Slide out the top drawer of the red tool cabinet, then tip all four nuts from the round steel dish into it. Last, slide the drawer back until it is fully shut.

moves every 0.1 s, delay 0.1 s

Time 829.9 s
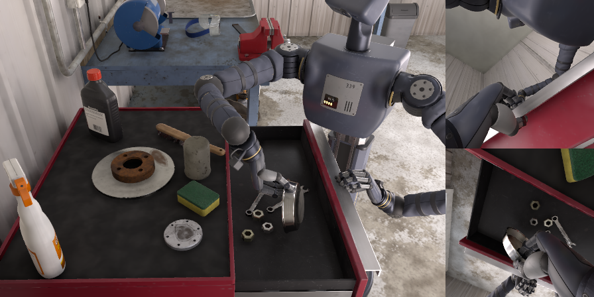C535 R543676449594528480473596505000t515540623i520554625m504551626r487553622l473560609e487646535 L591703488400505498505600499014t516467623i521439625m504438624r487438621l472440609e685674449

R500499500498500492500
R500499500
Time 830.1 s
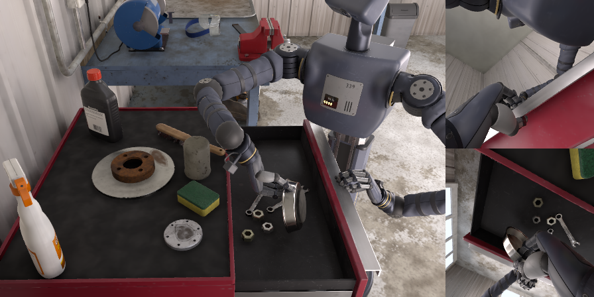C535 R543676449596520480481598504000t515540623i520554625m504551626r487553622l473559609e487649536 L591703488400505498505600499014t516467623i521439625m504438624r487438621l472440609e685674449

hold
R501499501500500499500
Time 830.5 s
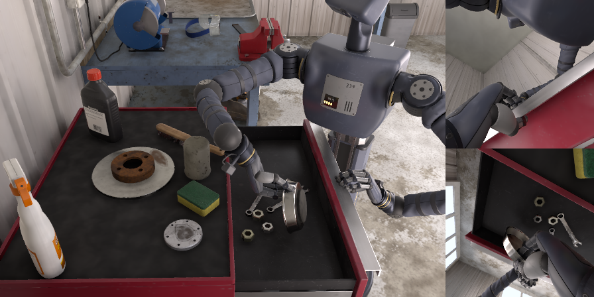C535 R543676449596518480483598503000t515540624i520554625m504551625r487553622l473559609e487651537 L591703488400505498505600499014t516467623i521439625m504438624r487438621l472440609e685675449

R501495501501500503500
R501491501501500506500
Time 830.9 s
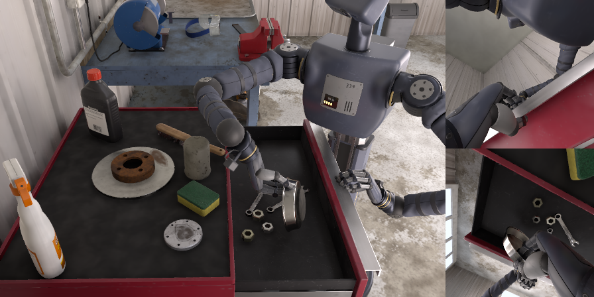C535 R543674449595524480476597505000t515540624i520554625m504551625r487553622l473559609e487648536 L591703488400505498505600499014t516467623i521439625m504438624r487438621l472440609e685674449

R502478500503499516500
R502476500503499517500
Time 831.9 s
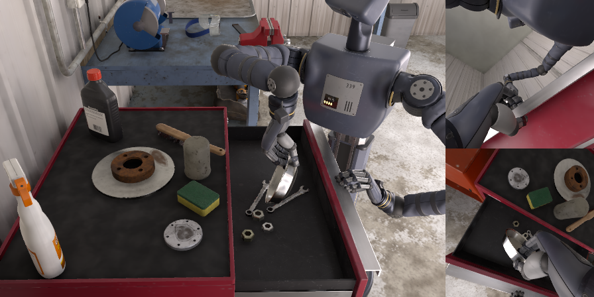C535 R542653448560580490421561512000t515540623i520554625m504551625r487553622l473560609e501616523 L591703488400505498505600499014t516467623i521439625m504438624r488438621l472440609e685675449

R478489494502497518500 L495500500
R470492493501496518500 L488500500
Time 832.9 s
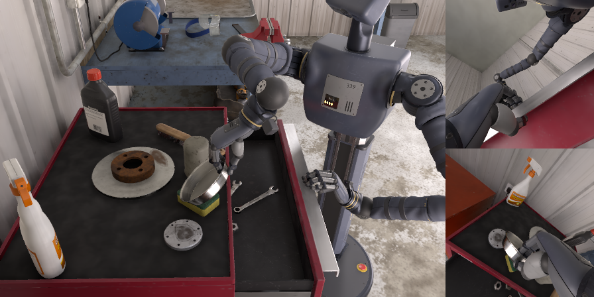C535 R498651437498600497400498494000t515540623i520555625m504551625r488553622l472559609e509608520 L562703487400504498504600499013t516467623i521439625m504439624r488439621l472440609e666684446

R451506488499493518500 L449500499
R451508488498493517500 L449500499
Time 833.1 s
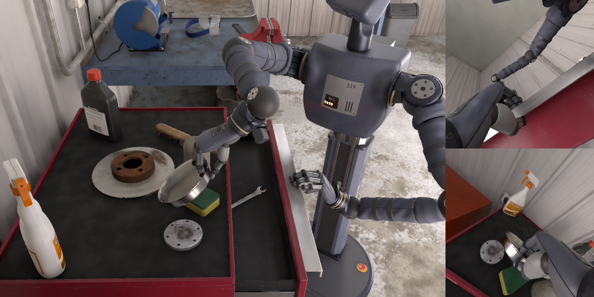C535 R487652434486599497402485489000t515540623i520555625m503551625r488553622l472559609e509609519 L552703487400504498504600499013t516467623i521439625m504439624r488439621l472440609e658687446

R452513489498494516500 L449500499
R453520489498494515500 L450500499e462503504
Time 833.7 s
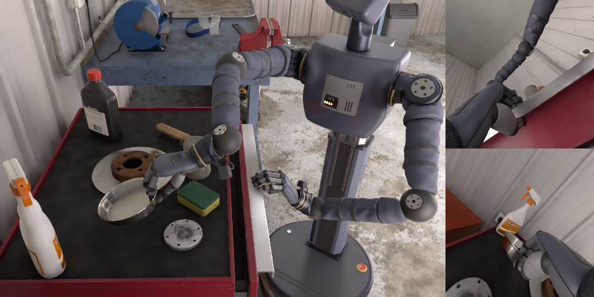C535 R456665427457589489414455477000t515540623i520555625m503551625r488553622l472559609e505620519 L523703487400504498504600499013t516467623i521439625m504438624r488439621l473440609e634691450

R474533494497496508500e496532496 L477499500
R483531496498497506500e499529495 L483499500
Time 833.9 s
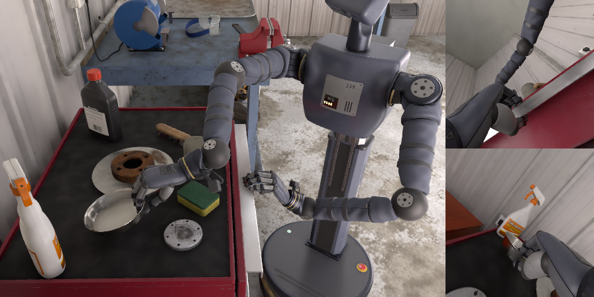C535 R449672425451586486418449475000t515540623i520555625m503551625r487553622l473559609e504626518 L517703487400504498504600499013t516467623i522439625m504439624r489439621l473440609e629691452

R492528498 L487499500
R499523499 L489499500
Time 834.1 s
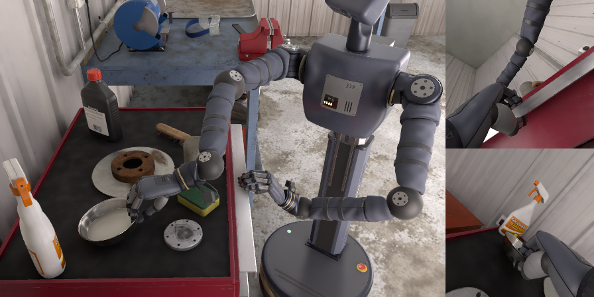C535 R445679424449585484420447474000t515540623i520555625m504551625r487553622l473559609e503633517 L513703486400505498505600499013t516467623i522439625m504438624r489438621l473440609e626691453

R502517500499500501500 L493499500
R502510501 L497499501
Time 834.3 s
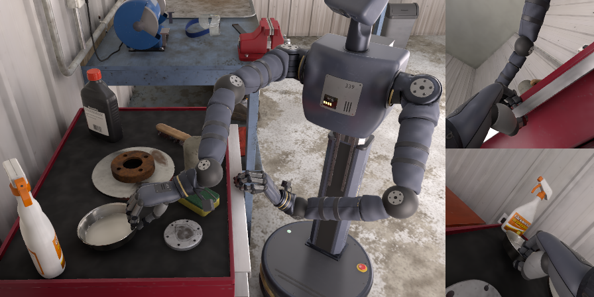C535 R445684424449584484420446474000t515540623i520554625m504551625r487553622l473558608e504636516 L510703486400505498505600499013t516467623i522439625m504438624r489439621l473440609e623691454

R501506501
R500503501l499499500
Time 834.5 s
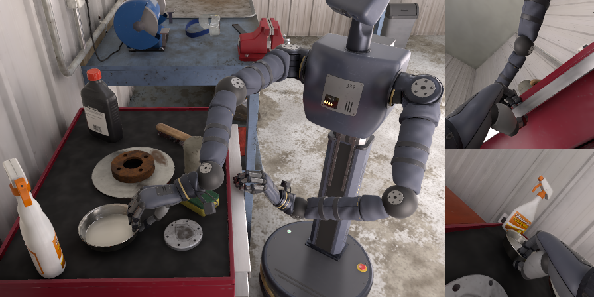C535 R446685424448584483420445474000t515540623i520554625m504551625r487553622l474558608e504638516 L510703486400504497504600499013t516467623i522439625m504438624r489439621l473440609e623691454

L498500500
hold
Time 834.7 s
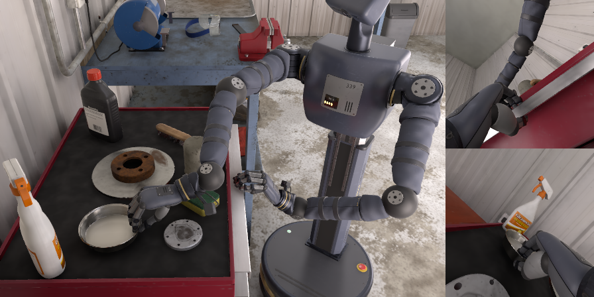C535 R446686424448584483421445474000t515540623i520554625m504551625r487553622l474558608e505638516 L510703486400504497504600499013t516467623i522439625m504438624r489439621l473440609e623691454

R500499500500500500500
hold
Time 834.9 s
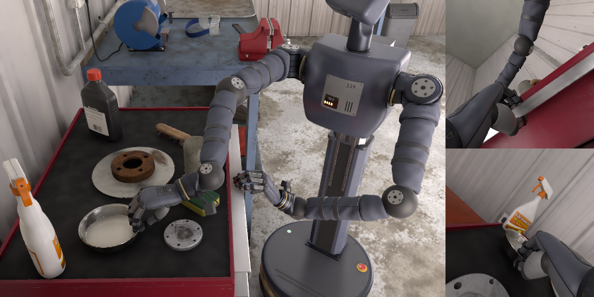C535 R446686424448584484421445473000t515540623i520554625m504551625r487553622l474558609e505638516 L510703486400504498504600499013t516467623i522439625m504438624r489439621l473440609e623691454

hold
hold
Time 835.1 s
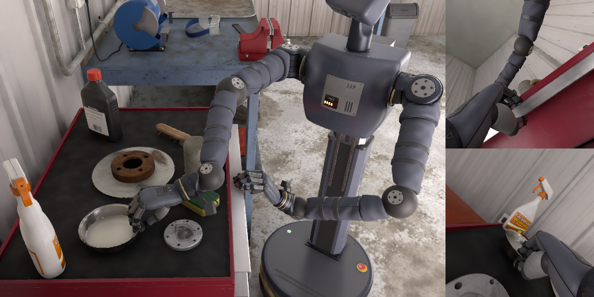C535 R446685423448584484421445473000t515540623i520554625m504551625r487553622l473559609e505638515 L510703486400504498504600499013t516467623i522439625m504439624r489439621l473440609e623691454

R500499501500500500500
hold
hold
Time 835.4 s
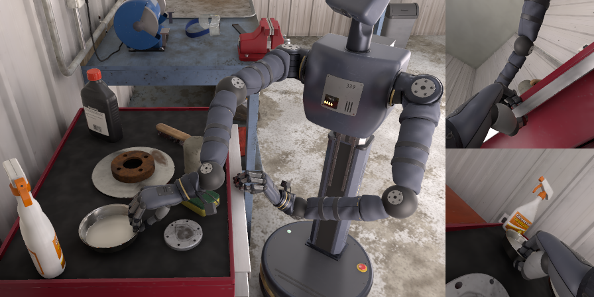C535 R446685424448584484421446473000t515540623i520554625m504551625r487553622l473559609e505638516 L510703486400504498504600499013t516467623i522439625m504439624r489439621l473440609e623691454

hold
Rt500530485i499479490m501492496l498498500 Lt503466484i498520492r500503499l502503499
R499500500t498516494i500490496m500496498r500499500l499499500 L499500500t501483494i499510497m500504499r500501500l501502500
Rt499500500i499500500m499500500r500501500l500501500 L500500500t500501500i501500500m500499500r500499500l499500500
R499501500t499499500i499502500m499502500r500502500l500502500 L501500500t501501500i501498500m500498500r500498500l500498500
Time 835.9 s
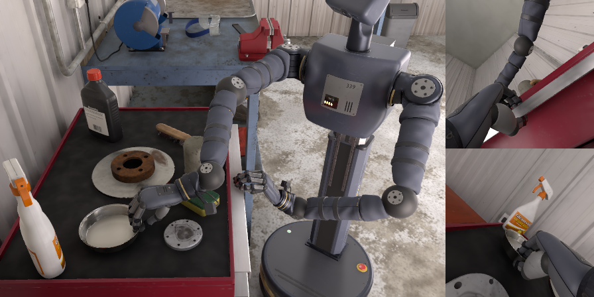C535 R446685424448584484421446473000t515539624i521554625m505551625r487553622l473559609e505638516 L510703487400504498504600499014t516467623i520439625m504438624r488438621l473440609e623691454

Rt500498500i499503500m500503500r500503500l499503500 L501501500t501502500i501497500m500497500r500497500l500497500
Rt500497499i500504499m500504499r500504500l500503500 L501502500t500502500i500497500m500496500r500496500l500497500
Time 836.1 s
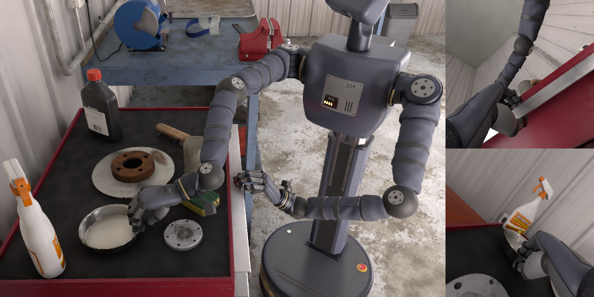C535 R446685424448584484421446473001t515538624i520555625m503552626r487554622l474560609e505638515 L511703486400505498505600500018t516470624i522438625m504437624r488437621l472439610e623691454

Rt500492500i500509500m500511500r500509500l499507500 Lt500508500i500491500m500491500r500491500l500488500
Rt500490500m500512500r500509499l499509500 Lt499511501i500488500m500490501r500490500l500488500
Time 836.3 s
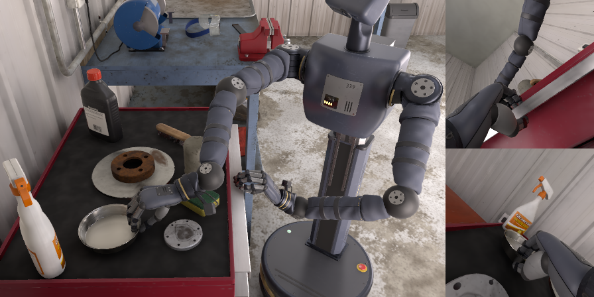C535 R446686424448584484421445473004t515537624i520557625m504554625r487556622l473562609e505638515 L511703486400506498506600500020t516471624i522435625m504435624r488435621l473437610e623691454

R501499500t500493500i501506500r500508500l499505500 L502501500t499509501i499491500m500493501
R502494501499500500500t500497500i501502500 L508502500r499496500l500494499
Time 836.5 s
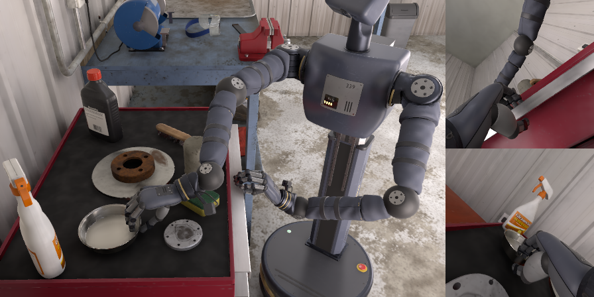C535 R445686424448584484421445473016t515531624i520563625m504561625r487562622l473567609e505638515 L511703486400506498506600500033t516476624i522429625m504429625r488429621l473429610e624691454

R504487502i501501500 L517502501m500499500
R509479504 L527500501i500501500
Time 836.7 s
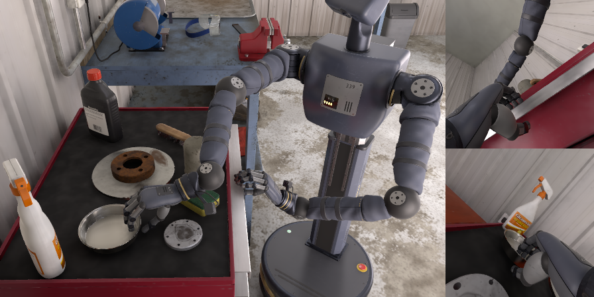C535 R446685424448584483421445473022t515528624i520565625m504565625r487566622l473569609e504637516 L512704486400507498507600500040t515481625i521425625m504426625r488426621l473425609e625691453

R514473505 L534498501
R521471507 L538495501500500500500
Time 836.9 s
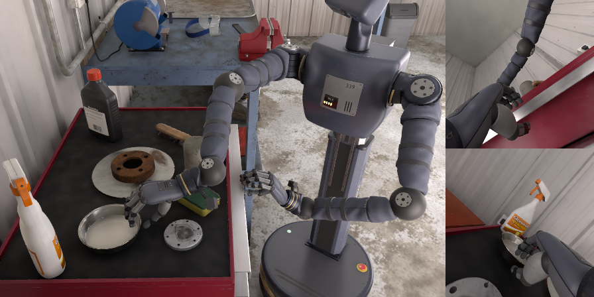C535 R447681424448584483421445474023t515528624i521565625m504566625r487566622l473569609e503633517 L518704487400507498507600500041t515482625i521425625m504426625r487425621l473423609e630691452

R525473508 L538493501
R522479507 L530494501
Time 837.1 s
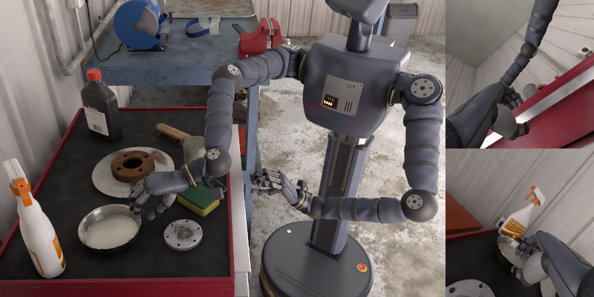C535 R452674426448584483421445474023t515528624i521565625m504566625r487566622l473569609e501628520 L526703487400507498507600500041t515482625i521426625m504425625r487425621l473423609e637691450

R514486505500501499500 L520496500
R507494502 L510498500
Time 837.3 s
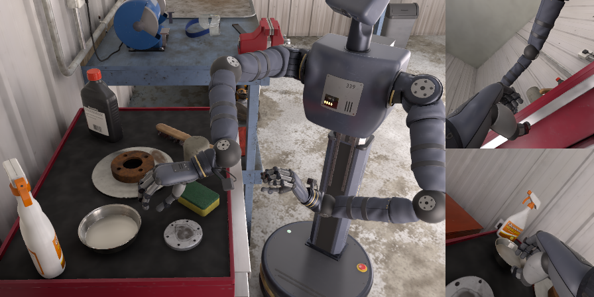C535 R457669428448583483421445474023t515528624i521565625m504566625r487566622l473569609e501623521 L533702487400507498507600500041t515482625i521426625m504425625r487425621l473423609e643690448

hold
hold
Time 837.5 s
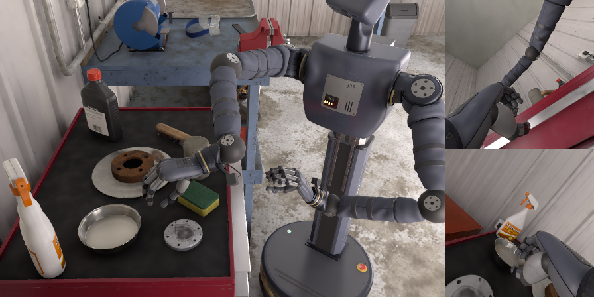C535 R459667428448584483420445474023t515528624i521565625m504566625r487566622l473569609e501622522 L536701487400507498507600500041t515482625i521426625m504425625r487425621l473423609e645689447

hold
hold
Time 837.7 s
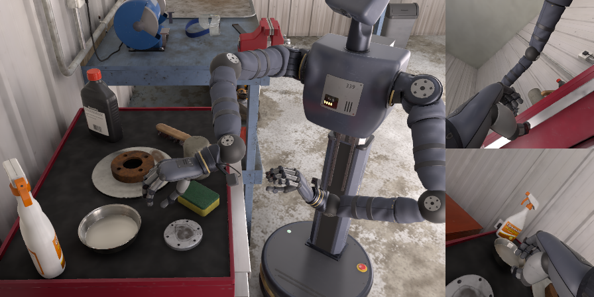C535 R459668428448584483420446474023t515528624i521565625m504566625r487566622l473569609e501622522 L536701487400507498507600500041t515482625i521426625m504425625r487425621l473423609e645689447

hold
hold
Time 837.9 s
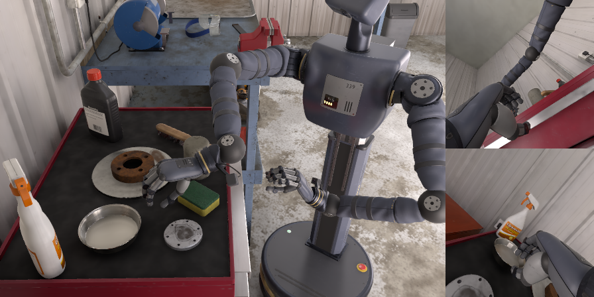C535 R459668428448584483420446474023t515528624i521565625m504566625r487566622l473569609e501622522 L536701487400507498507600500041t515482625i521426625m504425625r487425621l473423609e645689447

hold
hold
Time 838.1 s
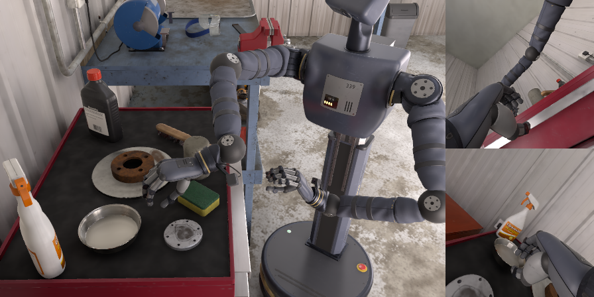C535 R459668428448584483420446474023t515528624i521565625m504566625r487566622l473569609e501622522 L536701487400507498507600500041t515482625i521426625m504425625r487425621l473423609e645689447

hold
hold
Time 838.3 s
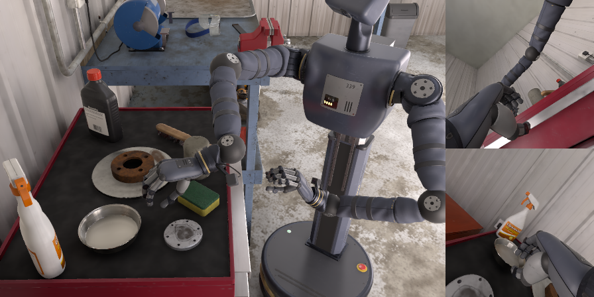C535 R459668428448584483420446474023t515528624i521565625m504566625r487566622l473569609e501622522 L536701487400507498507600500041t515482625i521426625m504425625r487425621l473423609e645689447

done
